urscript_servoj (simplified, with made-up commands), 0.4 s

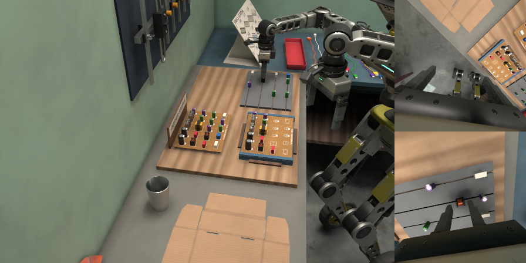R joints 117 100 -115 110 -94 93 -138, 309 -481 75, 0 0 -100, -52 -86 0, 36. L joints 135 27 -119 70 -52 99 -144, 490 191 326, 0 0 -100, 0 -100 0, 110. Torso joints 341. Base. Camera 1054 882 905, -23 -76 -60, -95 32 -3
right: servoj([2.0346, 1.7448, -2.0098, 1.9269, -1.6340, 1.6161, -2.4014])
right: rq_move(171)
left: servoj([2.3480, 0.4767, -2.0767, 1.2251, -0.9076, 1.7220, -2.5184])
left: rq_move(0)
set_torso([0.341])
set_base([0.000, 0.000, 0.0000])

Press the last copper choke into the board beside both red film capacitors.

right: servoj([2.0480, 1.7472, -2.0411, 1.9259, -1.6464, 1.5999, -2.4010])
left: servoj([2.3469, 0.4782, -2.0775, 1.2290, -0.9088, 1.7188, -2.5168])
set_torso([0.342])
set_base([0.000, 0.000, -0.0001])
